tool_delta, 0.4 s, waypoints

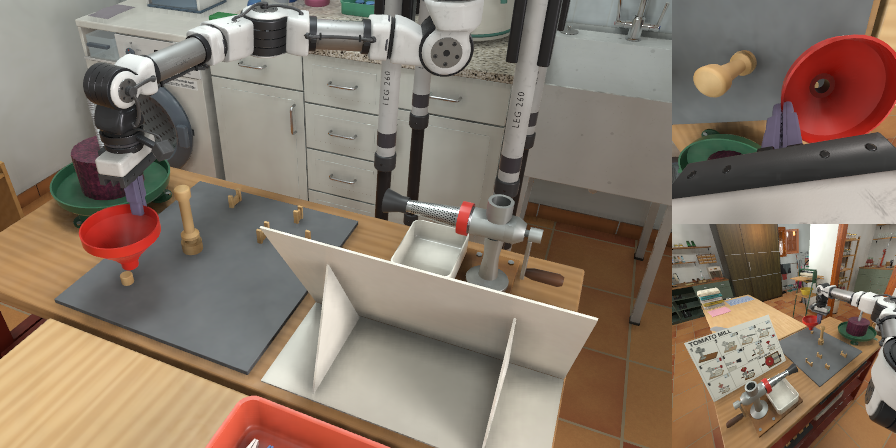R -355 578 868, -1 100 -2, -24 -2 -97, 1. Base. Camera 1558, -1 58 81, 100 1 0

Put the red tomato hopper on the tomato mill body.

R644493448493501507499
